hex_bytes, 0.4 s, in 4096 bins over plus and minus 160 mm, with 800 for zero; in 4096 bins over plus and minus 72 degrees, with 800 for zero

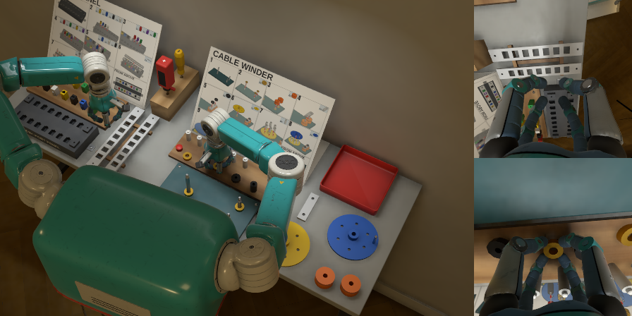R -47 1650 1120, 0 100 -1, -18 1 98, 25, tips 0 -19 123, 20 0 123, 0 20 124, -19 0 123. L -372 1490 1178, 0 100 -1, 18 -1 -98, 28, tips 0 21 123, 21 0 123, 0 -21 123, -21 0 123. Base. Camera 1675, 1 82 57, 100 -1 0

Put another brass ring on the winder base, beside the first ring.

7FE78B671800800800F0280084E7DF7A48007D68007A47D98548007D6800800800800800800C69800800800800800800800800800800800800800800800
